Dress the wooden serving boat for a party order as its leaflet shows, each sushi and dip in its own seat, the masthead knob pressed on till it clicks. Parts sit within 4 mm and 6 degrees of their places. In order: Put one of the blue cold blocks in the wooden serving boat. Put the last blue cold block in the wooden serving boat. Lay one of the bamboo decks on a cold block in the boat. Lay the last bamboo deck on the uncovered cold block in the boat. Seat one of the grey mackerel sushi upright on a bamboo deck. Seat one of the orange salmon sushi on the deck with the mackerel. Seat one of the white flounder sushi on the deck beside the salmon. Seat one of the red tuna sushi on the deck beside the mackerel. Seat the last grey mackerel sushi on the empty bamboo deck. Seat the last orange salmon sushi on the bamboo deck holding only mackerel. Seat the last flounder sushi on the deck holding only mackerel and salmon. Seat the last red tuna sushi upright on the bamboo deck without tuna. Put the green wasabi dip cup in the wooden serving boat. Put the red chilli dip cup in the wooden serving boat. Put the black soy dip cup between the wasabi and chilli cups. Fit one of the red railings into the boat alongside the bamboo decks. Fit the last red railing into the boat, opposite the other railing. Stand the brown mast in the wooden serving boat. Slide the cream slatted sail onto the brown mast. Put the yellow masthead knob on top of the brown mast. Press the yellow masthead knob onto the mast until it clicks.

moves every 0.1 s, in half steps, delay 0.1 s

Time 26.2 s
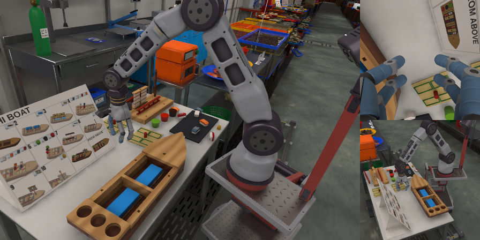C531 R453644452503600500436502577043t518471646i518530647m482530647r482470647e518518430

R495502606t500508498i500488497m500488497r500512497
R487500607502500501500t500501500i500498500m500498500r500502500
R481500605i500498500m500498500r500501500
R475500604t500507499i500490498m500490498r500509498
R467502602501500503500t500501501i500501501m500501501r500499501
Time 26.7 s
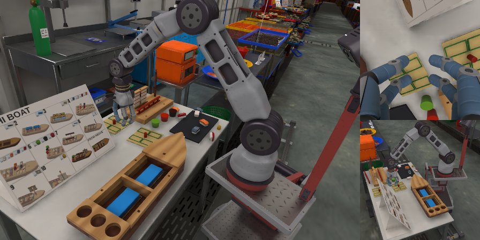C531 R450644481502600500436501577030t518476646i518522646m482522646r482478645e516523444

R462500598t500504499i500494499m500494499r500506499
R453500593t500497501i500506502m500506502r500495502
R449502588
R455506571i500505501m500505501
R467512550
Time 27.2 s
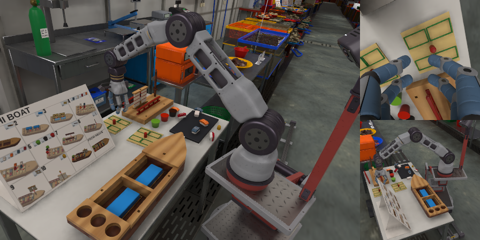C531 R438644506501600500436501577028t518478646i518522647m482522647r482478646e509537458

R480522525
R491528511
R498520503
hold
hold
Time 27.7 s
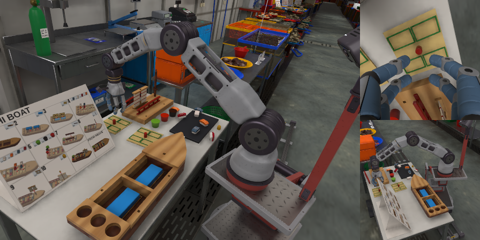C531 R434649511501600500436500577030t518477646i518523647m482523647r482477647e505546463

hold
R501510498
R503524499501500503500
R503538499
R504544500
R503544499
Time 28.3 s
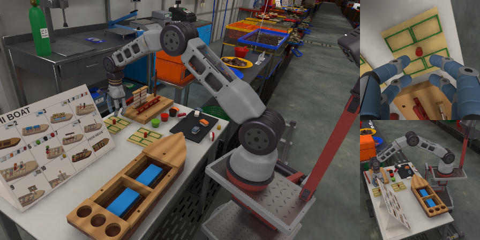C531 R435652511499600500436499577030t518477646i518523647m482523647r482477647e504547463

R500538500t500501500i500498500m500498500r500502500
R500530500t500505500i500495500m500495500r500505500
R500524500t500508500i500492500m500492500r500509500
R500514500t500507500i500495500m500495500r500505500
Ri500495500m500495500r500505500
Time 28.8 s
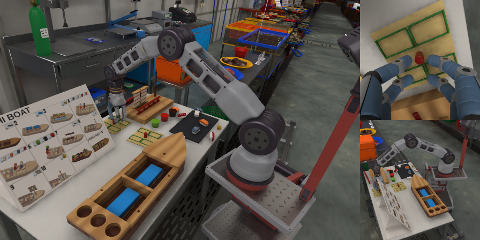C531 R435663511499600500436499577021t518482646i518518647m482519647r482482647e502551465

Rt500501500i500499500m500499500r500501500
Rt500505498i500491497m500492497r500509497
R500496500t500511495i500483493m500483493r500517493
R500482500t500517492i500476488m500477488r500523488
R501462498m500484492r500516492
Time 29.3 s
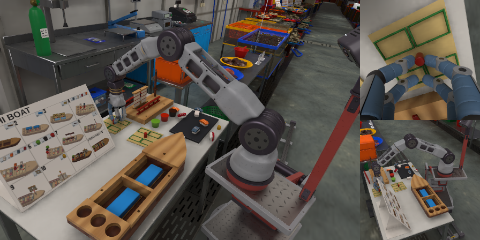C531 R435663510499600500436499577011t518486646i518514646m482508644r482493644e502552465

R505434496t500516493i500477489m500485492r500515492
R512412488m500485493
R527410474
R544428458
R560458443
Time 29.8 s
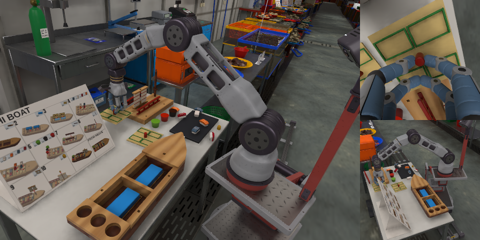C531 R438646508499600501436499577010t518487646i518513646m482506643r482495643e508540460

R573482429
R576494420
R572494415
R568494415
R564494413
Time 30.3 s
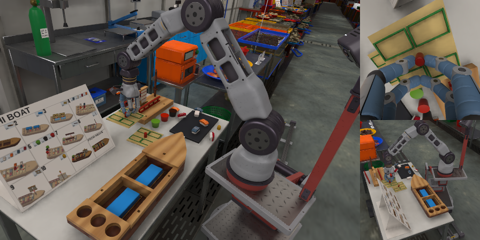C531 R456640489499600501436499577010t518487646i518513646m482506643r482495643e522521448

R562496409
R558496407
R553494404
R550494402
R545494401
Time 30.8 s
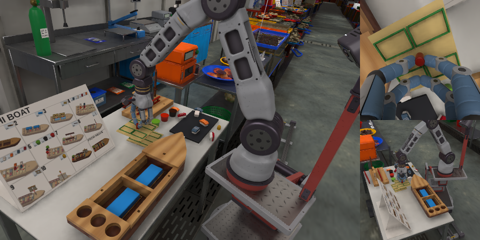C531 R471639467499600501436499577010t518487646i518513646m482506643r482495643e534510435

R542496399
R538496397
R536494398
R531494397498498499500
R528496398
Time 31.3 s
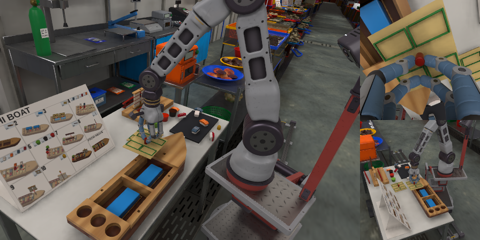C531 R483638440499600501436499577010t518487646i518513646m482506643r482495643e544503421

R523500411498500499500
R516506430
R507520457
R502528480
R501520494
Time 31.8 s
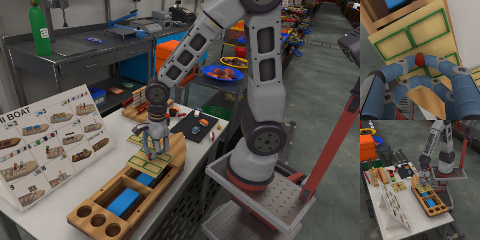C531 R490639417499600501436499577010t518487646i518513646m482506643r482495643e548501414

R501506498
hold
hold
R497504498498504499500
R493510496498508499500
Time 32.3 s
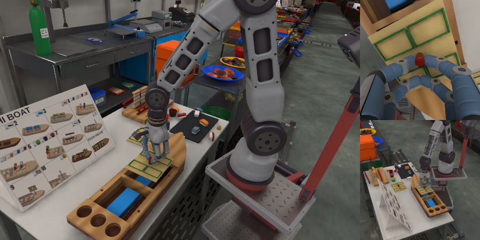C531 R490642416500600500436500577010t518487646i518513646m482506643r482495643e546502414

R493518496
R499524497
R501526498
R500522500
R500522500
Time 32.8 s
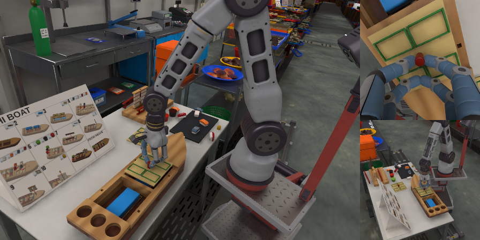C531 R489647415500600499439501579010t518487646i518513646m482506643r482495643e540504414

R502522501t500512495i500483493m500489495r500512495
R500520500t500504498i500494498m500496498r500504498
R500516500t500499500i500501500m500501500r500500499
Rr500499500
R500502500
